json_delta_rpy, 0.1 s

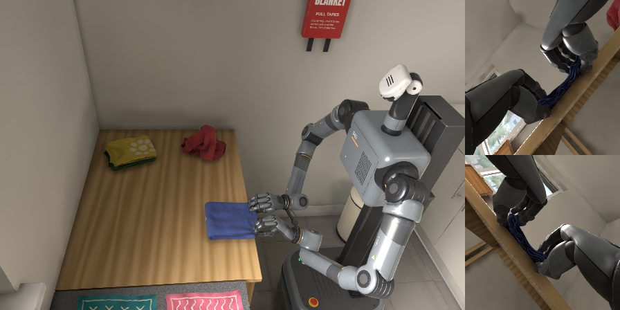R 474 -55 16, 94 -1 -35, 34 31 89, 15, tips 17 29 124, 25 61 125, 6 59 125, -14 60 121. L 475 53 20, 94 0 -35, -33 31 -89, 12, tips 17 -29 124, 24 -57 125, 6 -59 125, -14 -62 121. Base. Camera 774 913 1156, -15 -75 -65, -99 13 8

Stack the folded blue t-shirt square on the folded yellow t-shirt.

{"right": {"position": {"x": 0.5, "y": -0.3, "z": 0.4}, "grip": 0.07, "thumb": {"thumb_x": -0.5, "thumb_y": 1.2, "thumb_z": 0.0}, "index": {"index_x": -0.1, "index_y": -1.7, "index_z": 0.0}, "middle": {"middle_x": 0.0, "middle_y": -1.5, "middle_z": 0.0}, "ring": {"ring_x": 0.1, "ring_y": -1.5, "ring_z": 0.0}}, "left": {"position": {"x": 0.4, "y": -0.3, "z": 0.4}, "grip": 0.03, "thumb": {"thumb_x": 0.0, "thumb_y": -1.5, "thumb_z": 0.0}, "index": {"index_x": -0.2, "index_y": 2.4, "index_z": -0.3}, "middle": {"middle_x": 0.0, "middle_y": 2.0, "middle_z": 0.0}, "ring": {"ring_x": 0.1, "ring_y": 1.2, "ring_z": 0.0}}}
